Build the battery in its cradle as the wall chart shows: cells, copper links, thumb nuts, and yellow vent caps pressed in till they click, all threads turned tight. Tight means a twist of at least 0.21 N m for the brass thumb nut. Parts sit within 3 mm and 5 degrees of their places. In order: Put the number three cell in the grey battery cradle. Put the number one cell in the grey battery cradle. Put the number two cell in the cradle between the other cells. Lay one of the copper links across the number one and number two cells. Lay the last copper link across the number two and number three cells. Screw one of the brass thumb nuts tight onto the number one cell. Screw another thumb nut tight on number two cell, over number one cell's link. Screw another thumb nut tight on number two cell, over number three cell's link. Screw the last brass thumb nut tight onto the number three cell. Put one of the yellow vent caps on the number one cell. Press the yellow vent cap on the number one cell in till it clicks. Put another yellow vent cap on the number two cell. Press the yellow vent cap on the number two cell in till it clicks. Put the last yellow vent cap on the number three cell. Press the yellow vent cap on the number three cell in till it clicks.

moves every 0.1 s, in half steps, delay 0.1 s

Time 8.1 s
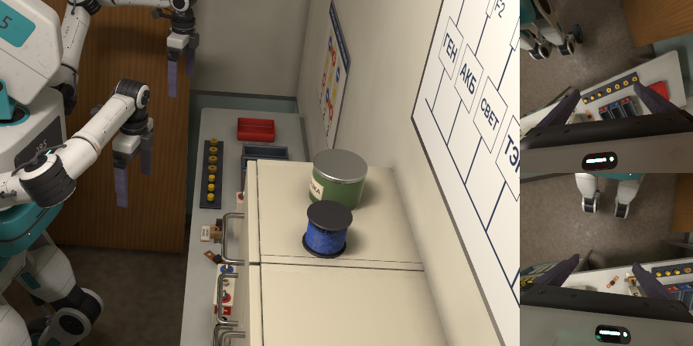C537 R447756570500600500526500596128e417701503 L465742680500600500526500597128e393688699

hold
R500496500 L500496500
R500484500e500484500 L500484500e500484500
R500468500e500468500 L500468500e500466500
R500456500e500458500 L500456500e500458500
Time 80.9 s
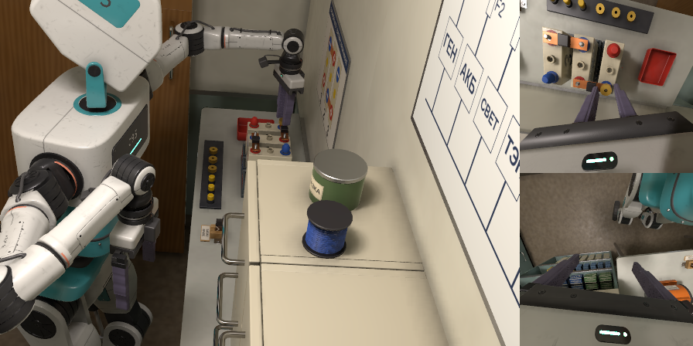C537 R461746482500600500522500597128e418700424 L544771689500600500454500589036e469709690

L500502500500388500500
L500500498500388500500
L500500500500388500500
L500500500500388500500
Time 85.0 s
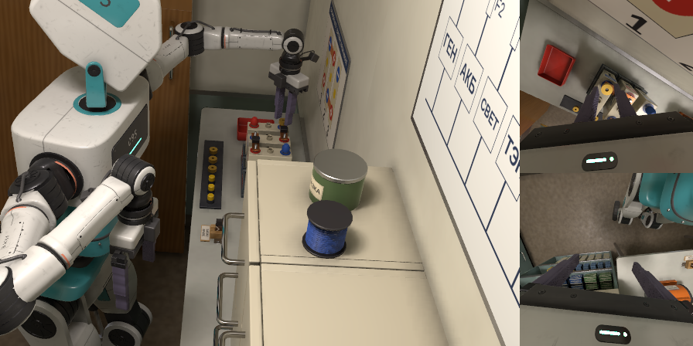C537 R461746482500600500522500597128e419701424 L544771689500600499565500424036e469709690

L500502500502490500500
L500502500502452500500
L502502500500410500500
L502502500500390500500
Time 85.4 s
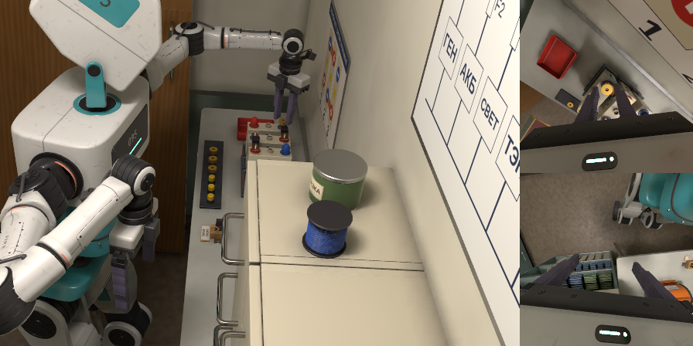C537 R461746482500600500522500597128e419701424 L544771689500600500581500442036e469709690

Re500500502 L502500500500388500500e500494500
L500498498500388500500
L500496498500388498500
L500500500500388500500
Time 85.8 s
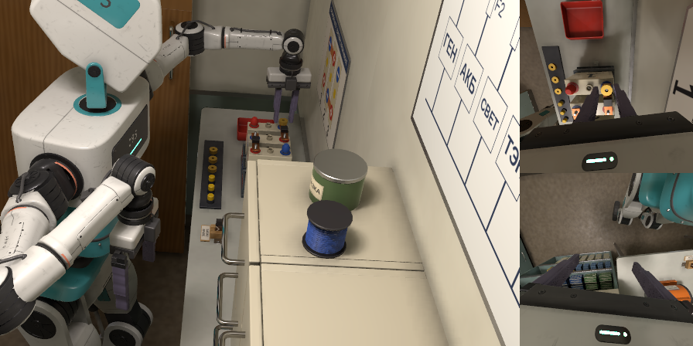C537 R461746482500600500522500597128e419701424 L544771689500600500597500524036e469708690

L500500502500388500500
L500500500500388500500
L500500500500388500500
L500502500500388500500
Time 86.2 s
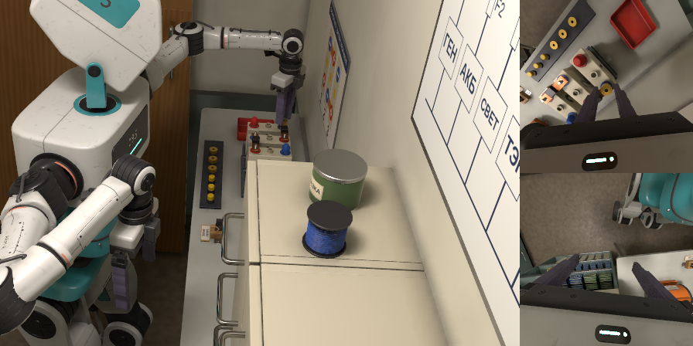C537 R461746482500600500522500597128e419701424 L544771689500600500545500589036e469709690

L502502500500388500500e503496496
L500502500500388500500
L502502500500388500500
L502502500498388500500
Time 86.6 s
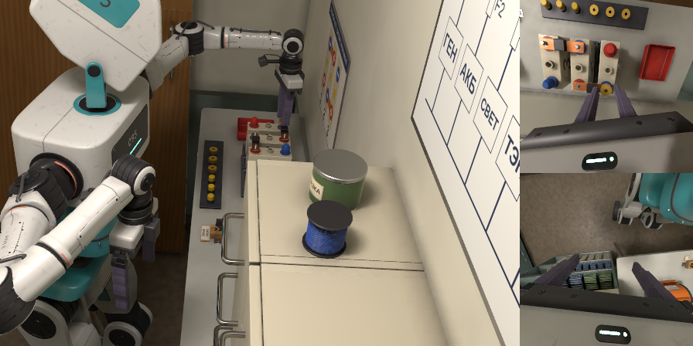C537 R461746482500600500522500597128e419700424 L544771689500600500462500593036e469708690

L502502500500388500500
L500500500500388500500
L500500500500388500500
L500500500500388500500e498494500
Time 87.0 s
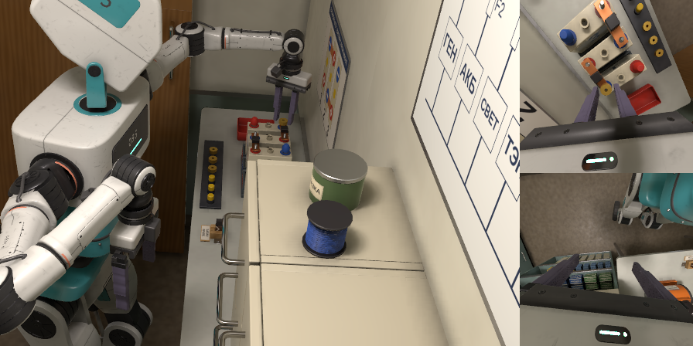C537 R461746482500600500522500597128e419700424 L544771689500600500405500532036e469709690

L500500500500388500500
L500500500500388500500
L500500500500396500483
L500500500500436500500
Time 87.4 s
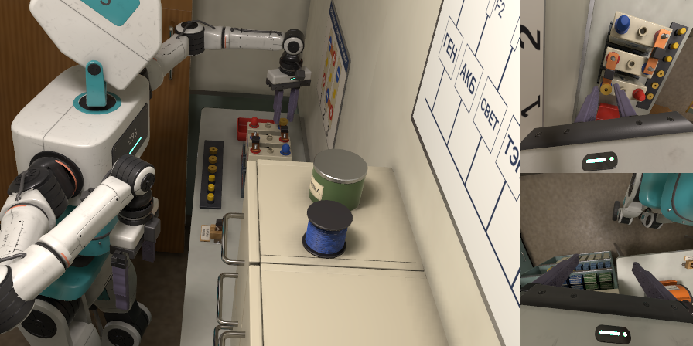C537 R461746482500600500522500597128e418700424 L544771690500600500413500450036e469708690

L500500500500478500500
L500500500
hold
hold
L500500500500550498500
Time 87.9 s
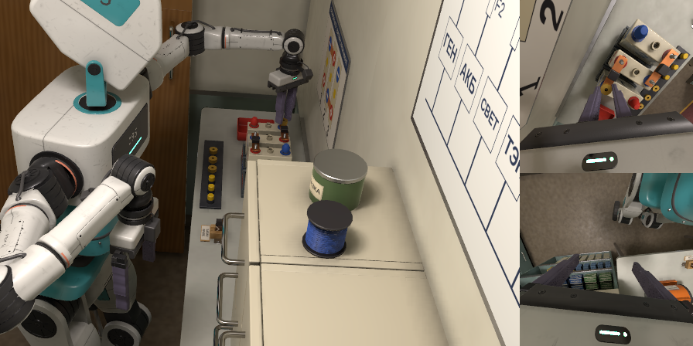C537 R461746482500600500522500597128e418700424 L544771689500600500424500434026e469708690

L500500500500598498500
L500500500500614500500
L500500500500616500500
L498500500500616500500
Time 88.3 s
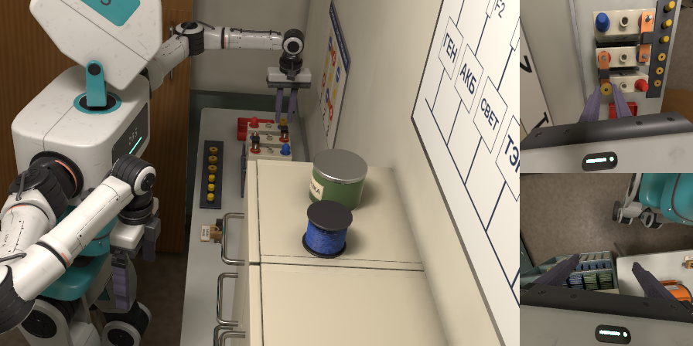C537 R461746482500600500522500597128e418700424 L544771690500600500400500499026e469709690

L498500500500616500500
L498500500500616500500
L498500500500616500500
L496500499500616500500
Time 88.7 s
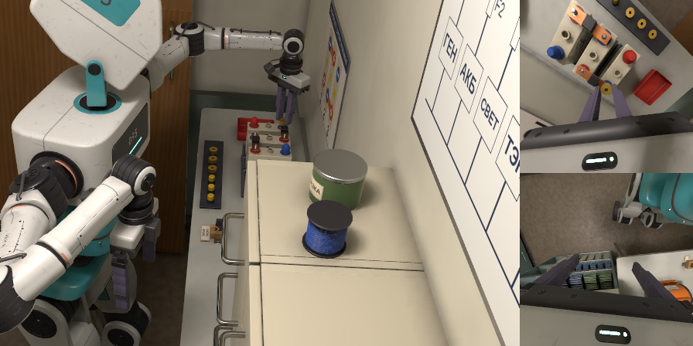C537 R461746482500600500522500597128e418700424 L544771689500600500436500577026e469709690

L496500499500616500500
L496502501502616500500e500494500
L496502501502616502500
L496502501502616500500
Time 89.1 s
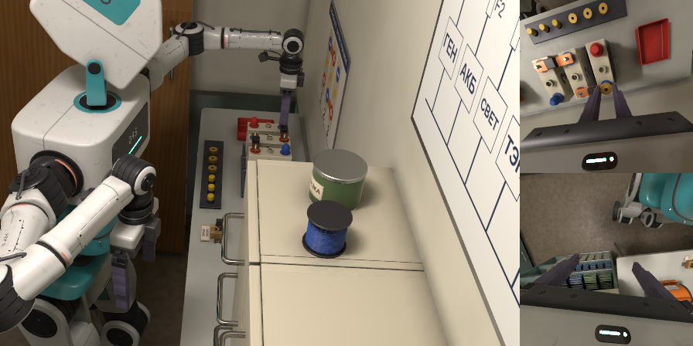C537 R461746482500600500522500597128e418699424 L544771689501600499519501598026e469709690

L495502503502616500500
L497502504502616500500
L497502504504616501500
L497502504502616500500
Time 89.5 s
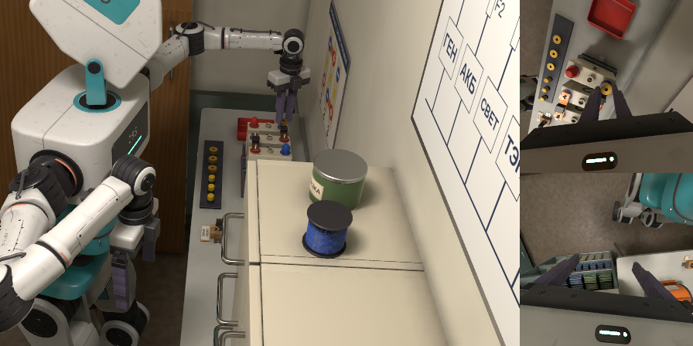C537 R461746482500600500522500597128e418699424 L544771689500600499588500547026e469709690

L497502504502614500500
L497502504502614500500
L499502504502616500500
L499502504500616500500
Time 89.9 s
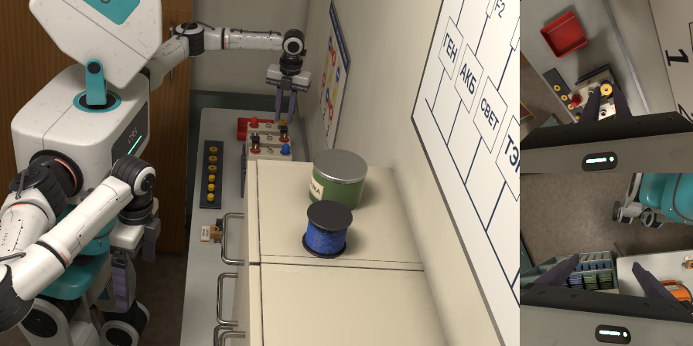C537 R461746482500600500522500597128e418699424 L544771689500600500592500462026e469709690

L499502504500608500500
L499502504502568500500
Re500500502 L498502502502526500500e498492502
hold
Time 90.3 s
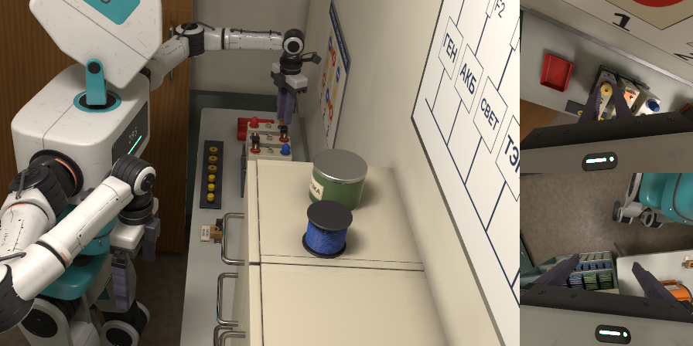C537 R461746482500600500522500597128e418699424 L544771689500600500553500415027e469710690

hold
hold
L498504502500500500510
L498504502500500500509
hold
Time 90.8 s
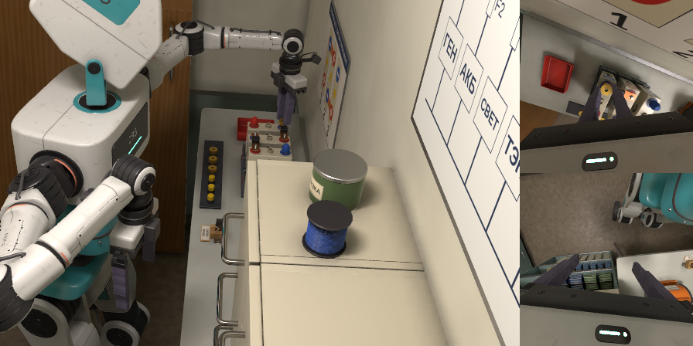C537 R461746482500600500522500597128e418699424 L544771689501600500552500414027e469709690

hold
L500500498
L495486503500494502500
L486468512500486500504
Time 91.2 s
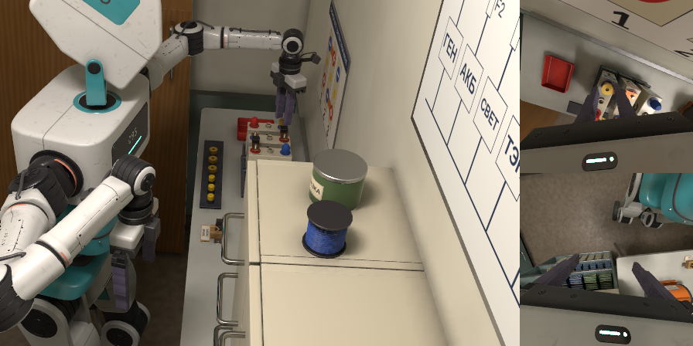C537 R461746482500600500522500597128e418699424 L544771690500600500552500415036e468709690

L460466532500466500500
L433480547500444500500
L416500551500432500500e423520523
Re502504500 L409518543500428502500e415528520
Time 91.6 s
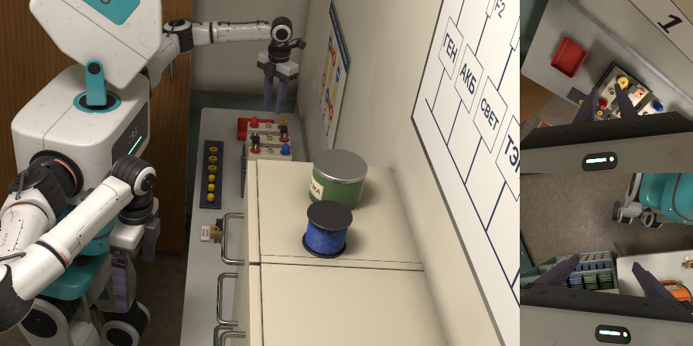C537 R461746482500600500522500597128e418699424 L533765697501600500576500435040e461709693

L410538529500428502500e411526513
L412558515500428500500e412524507
L416572506500430500500
L421578497500434500500
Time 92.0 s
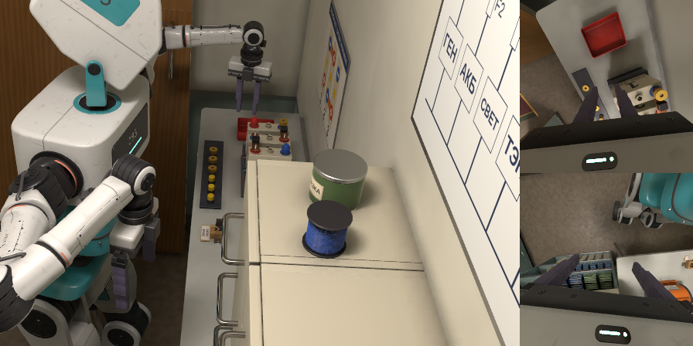C537 R461746482500600500522500597128e418700424 L513775703501600500599499485040e440715696

L423582489500436502500
L427580486498438502500e433516488
L440572486498446500500e441514488
L453562488500456500500e459512489
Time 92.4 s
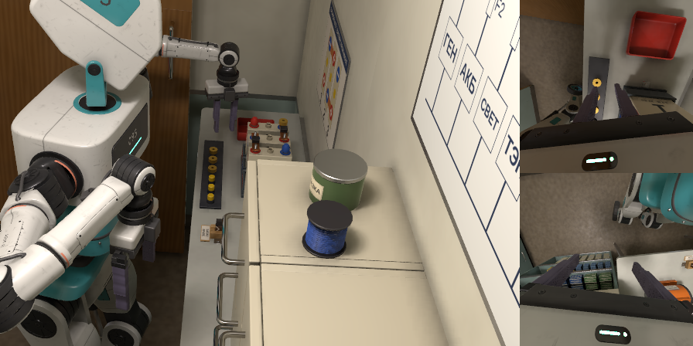C537 R461746482500600500522500597128e418700424 L496793701500600500594500533040e423718694

L469548491500472502500
L487534496500486500500
L494518499500496500500
hold
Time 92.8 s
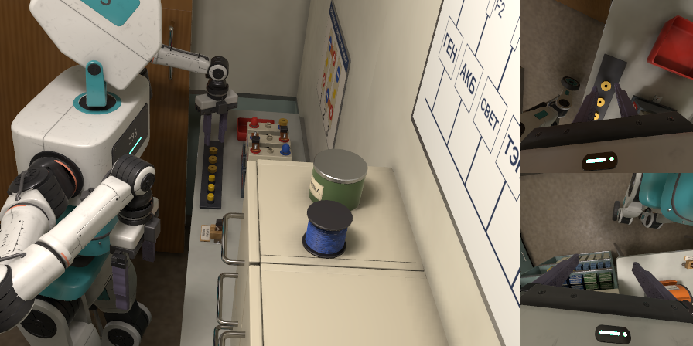C537 R461746482500600500522500597128e418700424 L491803699500600500587500550040e417720693

hold
hold
L500510500500514500500
L500520498500526500500
L502524498500530500500
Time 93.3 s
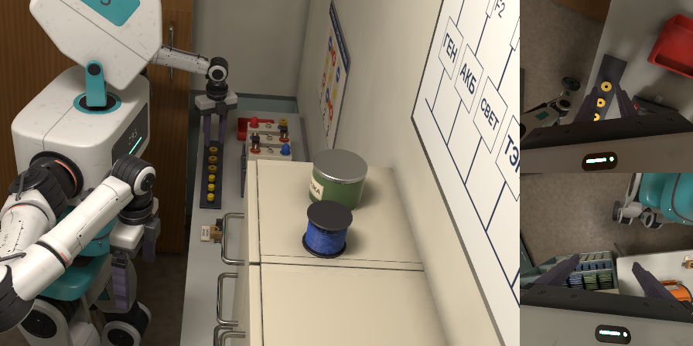C537 R461746482500600500522500597128e418700424 L491804699500600500589500546040e417720693

L502524500500528500500
L500524500500516500500
L500520500500506500460e504506501
L500512500e502506500
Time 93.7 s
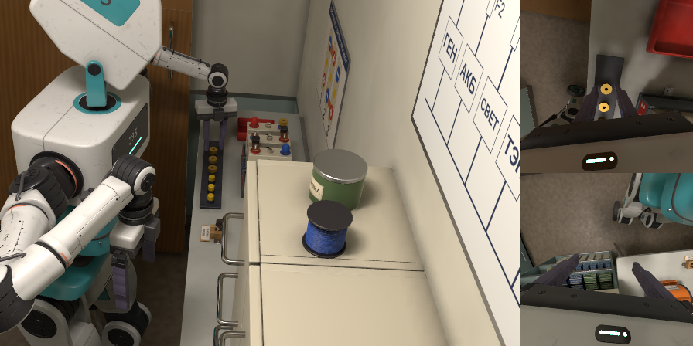C537 R461746482500600500522500597128e418700424 L491809699500600500596500529040e419719693

Le498502500
hold
hold
hold
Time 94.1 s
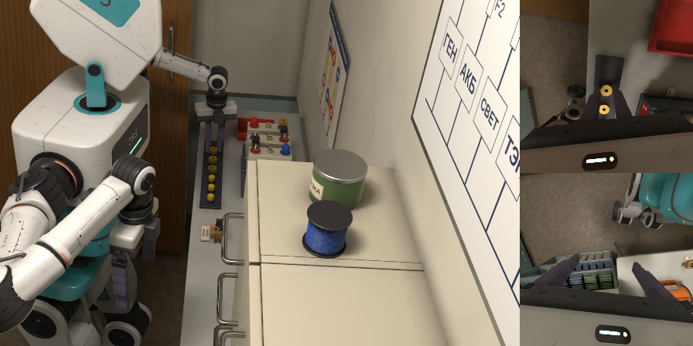C537 R461746482500600500522500597128e418700424 L491811699500600500596500528026e419720693

L500494498500498500500
L503472496500490500500
L507448493500476500500
L515432484500448500500e498500500
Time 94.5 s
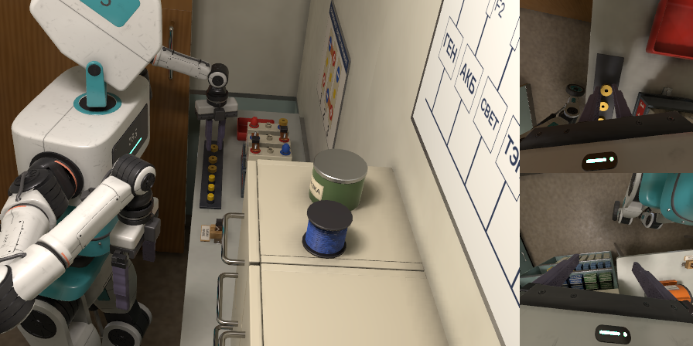C537 R461746482500600500522500597128e418700424 L491806698500600500594500534026e419720693

L522424475500424500500e508504501
L529422471500412500500e524506504
L530424469500406502500e529500507
L532426469498406502500e537496508
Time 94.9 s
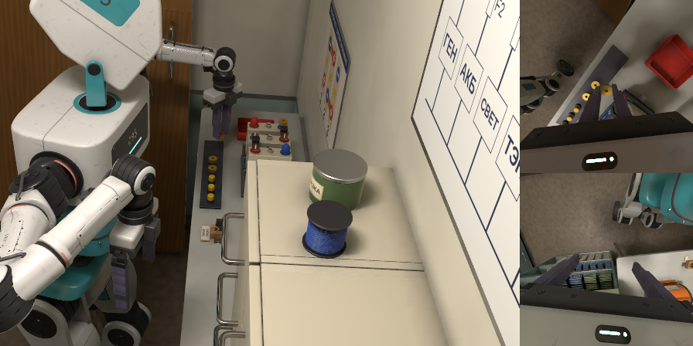C537 R461746482500600500522500597128e418700424 L497790693500600501560499580026e420720693

L536428470498406500500e543498507
L540430468500406500500
L542434467500406500500
L548442470500404500500
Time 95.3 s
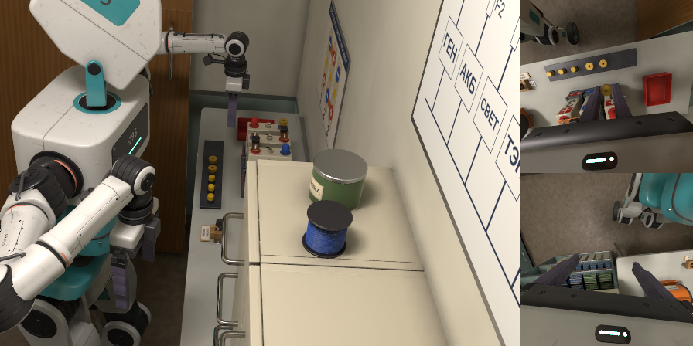C537 R461746482500600500522500597128e418700424 L505774686500600500492500600026e430719695

L554450471500404500500
L560460472498404500500
L568470473498402500500
L573480476500402500500
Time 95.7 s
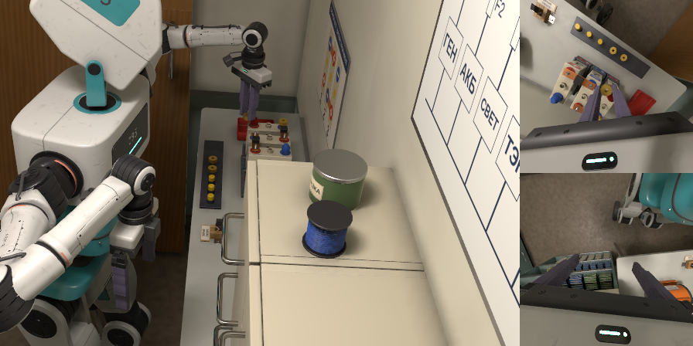C537 R461746482500600500522500597128e418700424 L517763679500600500427500569026e444714696

L575488478502404500500
L577498479500406498500
L576506481501408496500
L568514483500418498500
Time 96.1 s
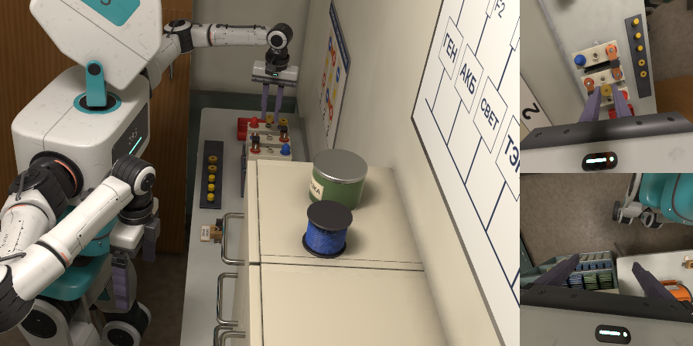C537 R461746482500600500522500597128e418700424 L534761674499600500400499502026e461709693

L555520487500434498500e542488481
L534524494500458498500e522492488
L517522497500480498500e509498495
L506514499500492498500
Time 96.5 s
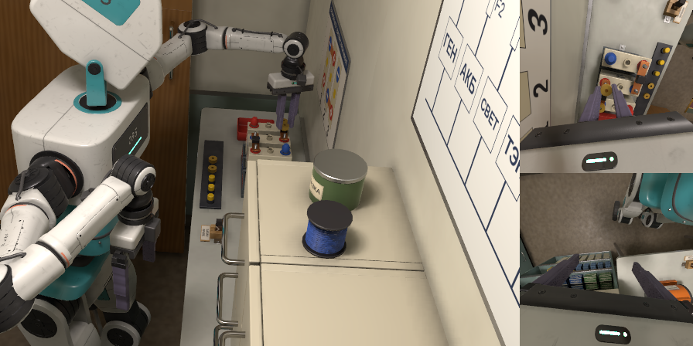C537 R461746482500600500522500597128e418699424 L544766672500600500408500461026e471707689

hold
hold
hold
L500502498500496500500
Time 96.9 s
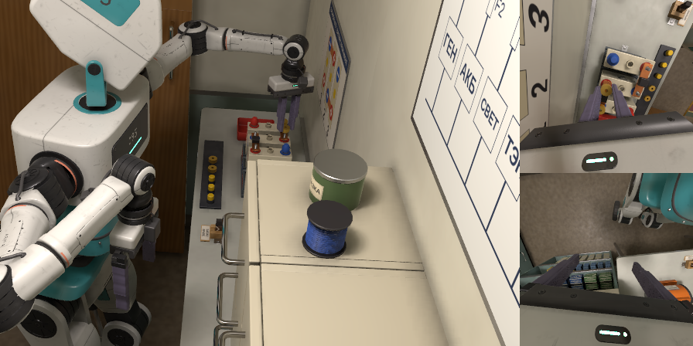C537 R461746482500600500522500597128e418700424 L545767672500600500409500459026e472707689

L500506498500490500500
L500508500500482500500
L500508500500474500500
L500510500500468500500
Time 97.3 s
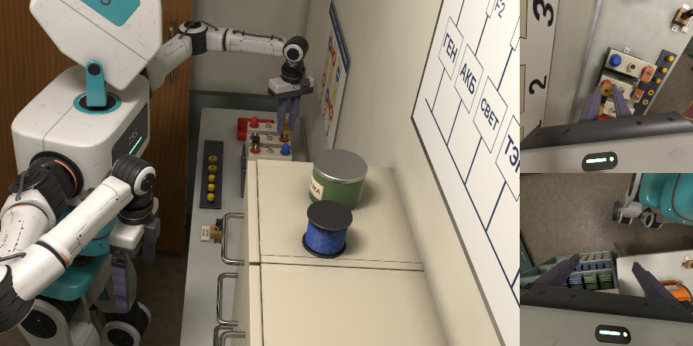C537 R461746482500600500522500597128e418700424 L545769672500600500414500449026e472707689

L500510500500466500500
L502508500500474500500
L502508500500484500500
L500506500500492500500
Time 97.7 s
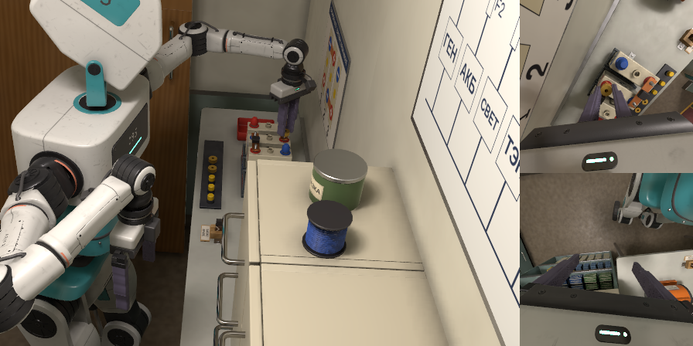C537 R461746482500600500522500597128e418700424 L545771672500600500427500432026e472708689

hold
hold
hold
L500500500498548500500
L500500500500598500504
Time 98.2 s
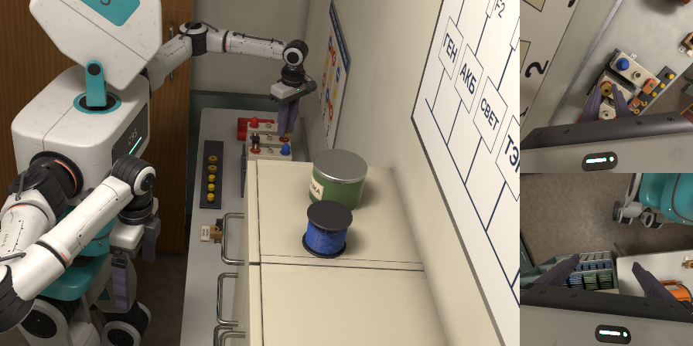C537 R461746482500600500522500597128e418700424 L545771672500600500425500434026e472708689

L500500500500612500500
L500500500500614500500
L500500500500614500500
L500500500500614500500e500494498
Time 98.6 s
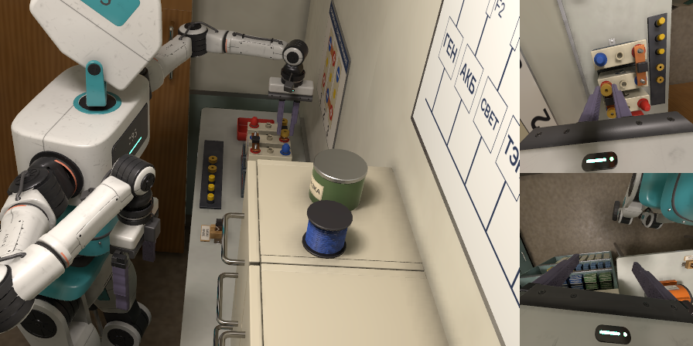C537 R461746482500600500522500597128e418700424 L545771672500600500401500514026e472708689

L500500500500614500500
L500500500500614500500
L500500500502616500500
L500500500500616500500
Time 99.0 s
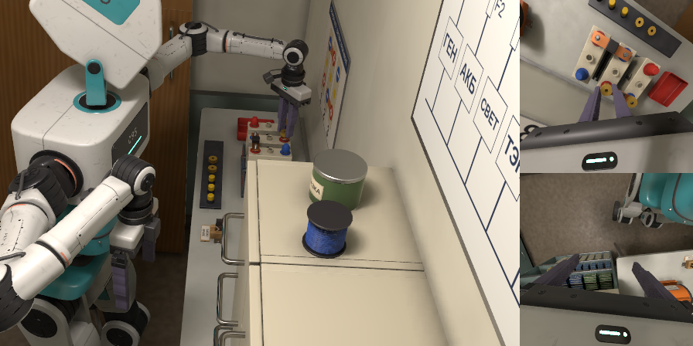C537 R461746482500600500522500597128e418699424 L545771672500600500447500585026e472708689

L502500500500616500500
L500500500500616500500
L500500500500614498500
Re500500502 L500502500500614498500e498494500
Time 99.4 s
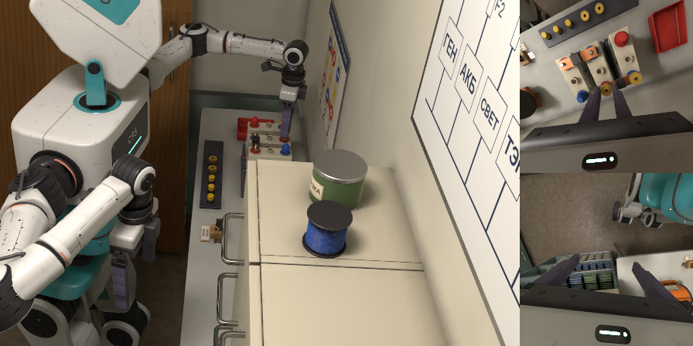C537 R461746482500600500522500597128e418699424 L545771672500600500531500595026e472708689

L502502500500616500500
L500500500500616500500
L500500500500616500500
L500500500500614500500
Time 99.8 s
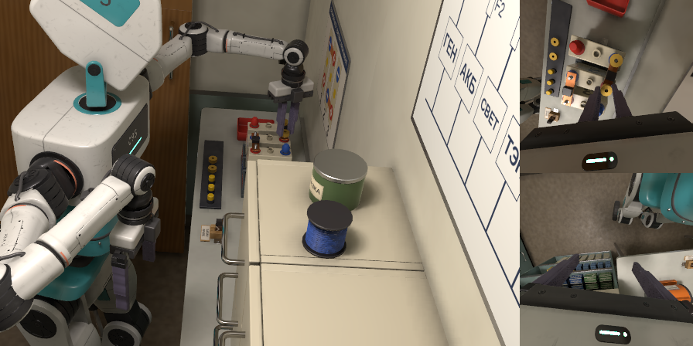C537 R461746482500600500522500597128e418699425 L545771672500600500593500536026e472708689

L500500500500614498500
L500500500500614500500
L500500500500614500500
L500502498500608500510e498494498
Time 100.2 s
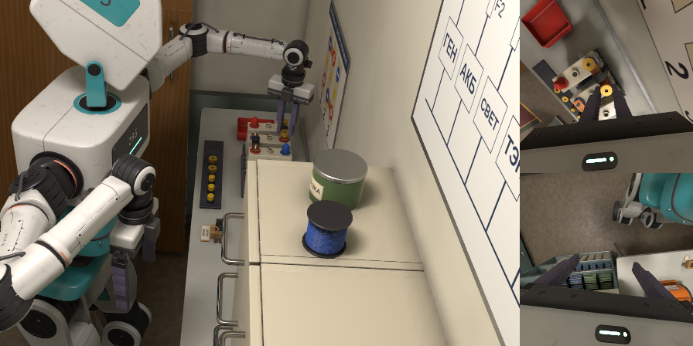C537 R461746482500600500522500597128e418699424 L545771672500600500588500452026e472708689

L500502500500566500500
L500502500500522500500
L500502500500504500500
hold
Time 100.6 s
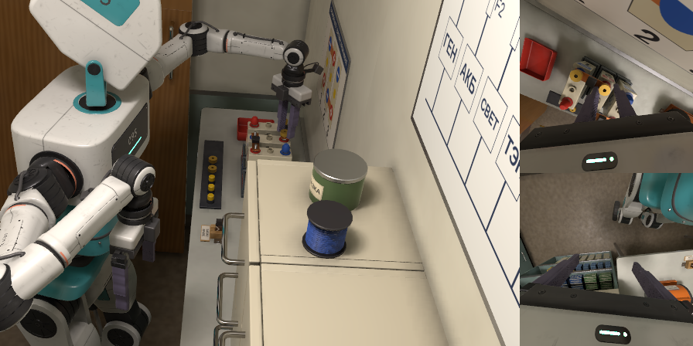C537 R461746482500600500522500597128e418699424 L545771671500600500561500421036e472708689

hold
L497502508500490500500
L497502508500452500500
L497502508500408502500
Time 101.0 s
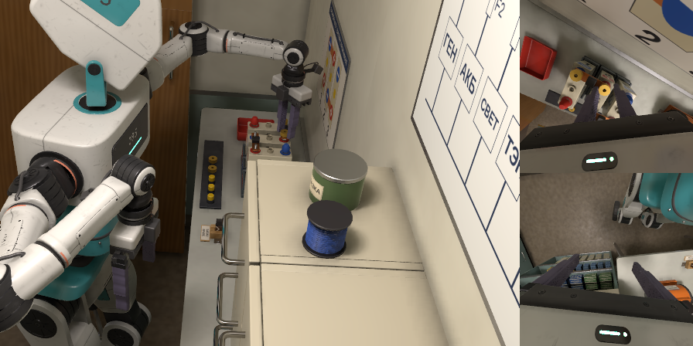C537 R461746482500600500522500597128e418699424 L545771671501600500566499425036e472708689

L495500505502388502500
L498498502502386500500
L500498500500388500500
L500500500500388500500
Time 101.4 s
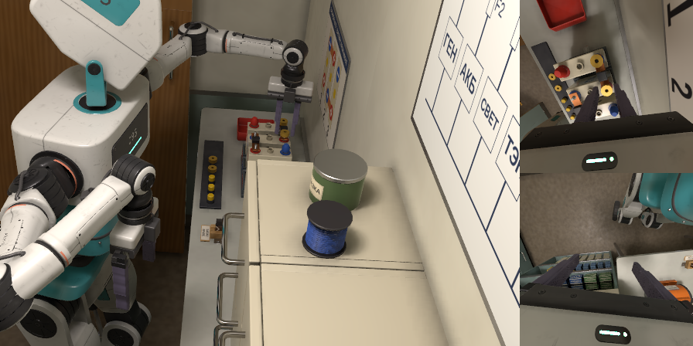C537 R461746482500600500522500597128e418699425 L545771672500600500600500498036e472708689

L500500502500388500500
L500500500500390500500e498496498
Re502506498 L500500500500390500500
L500500500500388500500
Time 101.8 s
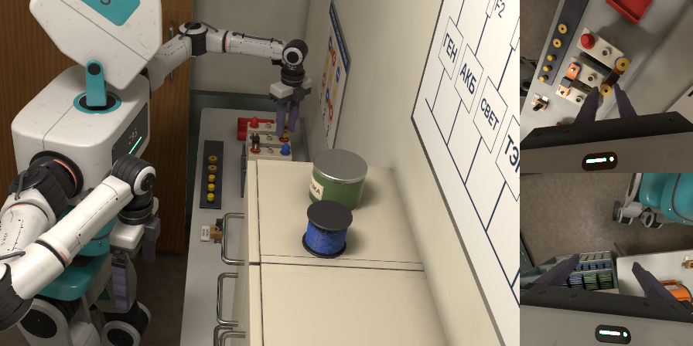C537 R461746482500600500522500597128e418699424 L545771672500600500567500574036e471708689

L500500500500388500500
L500500500500388500500
L500502500500388500500
L500500500498388500500
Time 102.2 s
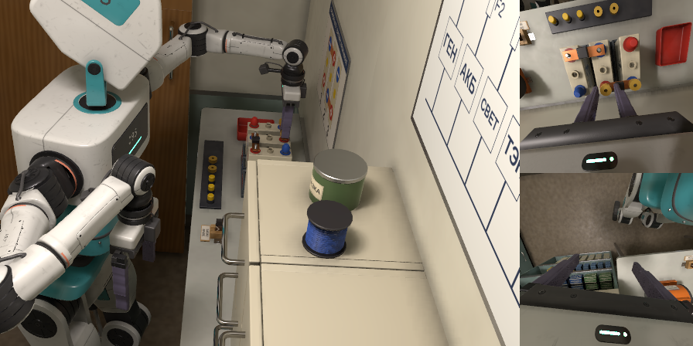C537 R461746482500600500522500597128e418700424 L545771672500600501488499599036e472708689

Re500502500 L498500500498388500500e500494500
L500500500500388500500
L500500500500388500500
L500502500500388500500
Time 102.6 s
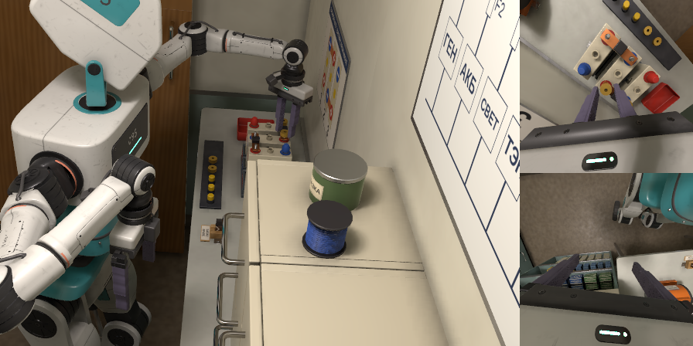C537 R461746482500600500522500597128e418700424 L545771672500600500417500556036e472708689

L500500500500388500500
L500500500500388500500
L500500500500388500500
L500500500500396500483
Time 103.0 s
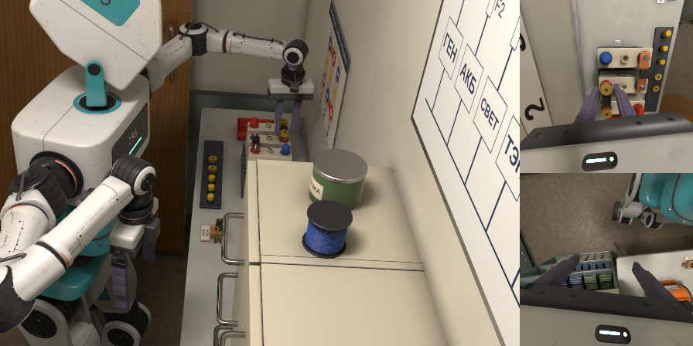C537 R461746482500600500522500597128e418700424 L545771672500600500404500473036e472708689

L500500500500436500500
hold
L500500500500498498500
hold
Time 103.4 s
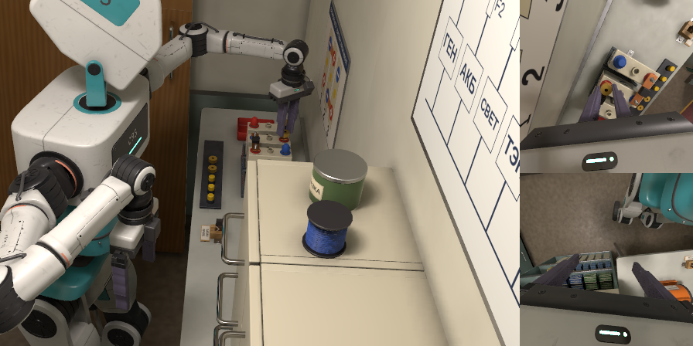C537 R461746482500600500522500597128e418700424 L545771672500600500421500439026e472708689

L500500500500500500493
hold
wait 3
L500500500500548500500e500494498
L500500500500598500500
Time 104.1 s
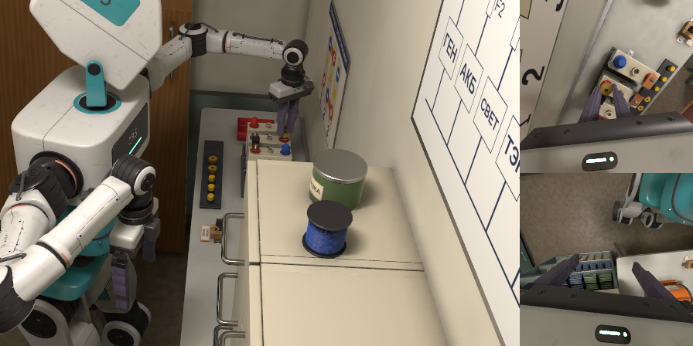C537 R461746482500600500522500597128e418700424 L545771672500600500418500443026e472709689

L500500500500614500500
L500500500500614500500
L500500500500614500500
L498500500500614500500
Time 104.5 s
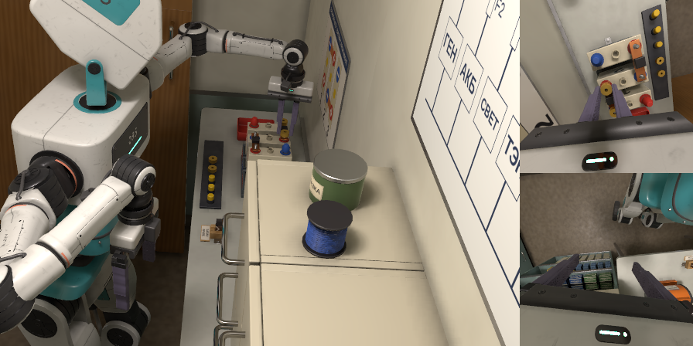C537 R461746482500600500522500597128e418700424 L545771672500600500403500525026e472708689

L498500500500614500500
Re500500502 L498500500500616500500e500494500
L500500502500616500500
L500500502500616500500
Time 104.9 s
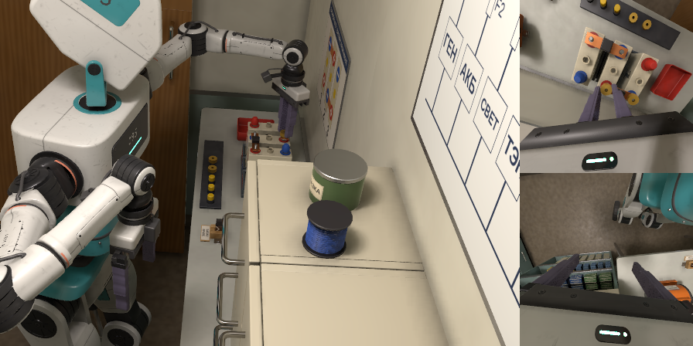C537 R461746482500600500522500597128e418700424 L545771672500600500457500590027e471708689

L500502502500614502500
L500502502500614500500
L500502502500616500500
L500502502500616500500
